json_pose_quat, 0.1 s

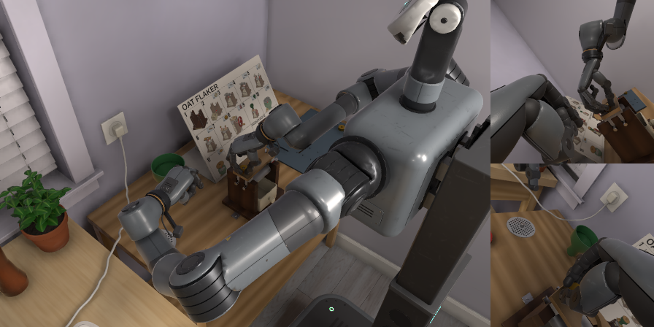R 450 73 192, -1 2 -100, 88 48 0, 9, tips 20 35 123, 24 53 122, 6 67 126, -14 43 56. L 458 242 245, 16 -65 -74, -18 72 -67, 0, tips 23 -44 80, 24 -48 124, 6 -44 75, -13 -40 67. Base. Camera -178 725 1090, 50 -52 -69, -72 -69 0
{"right": {"position": [0.450, 0.073, 0.192], "rotation": [0.009, -0.511, -0.859, -0.007], "gripper": 0.009, "thumb": [0.020, 0.035, 0.123], "index": [0.024, 0.053, 0.122], "middle": [0.006, 0.067, 0.126], "ring": [-0.014, 0.043, 0.056]}, "left": {"position": [0.458, 0.242, 0.245], "rotation": [0.042, -0.115, 0.926, -0.358], "gripper": 0.000, "thumb": [0.023, -0.044, 0.080], "index": [0.024, -0.048, 0.124], "middle": [0.006, -0.044, 0.075], "ring": [-0.013, -0.040, 0.067]}, "base": [0.000, 0.000, 0.000]}

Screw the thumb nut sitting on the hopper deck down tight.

{"right": {"position": [0.455, 0.066, 0.190], "rotation": [0.000, -0.544, -0.839, -0.003], "gripper": 0.000, "thumb": [0.018, 0.035, 0.123], "index": [0.024, 0.059, 0.124], "middle": [0.006, 0.060, 0.124], "ring": [-0.014, 0.042, 0.057]}, "left": {"position": [0.459, 0.240, 0.245], "rotation": [0.042, -0.115, 0.926, -0.357], "thumb": [0.023, -0.045, 0.080], "index": [0.024, -0.047, 0.124], "middle": [0.006, -0.043, 0.075], "ring": [-0.013, -0.040, 0.066]}}
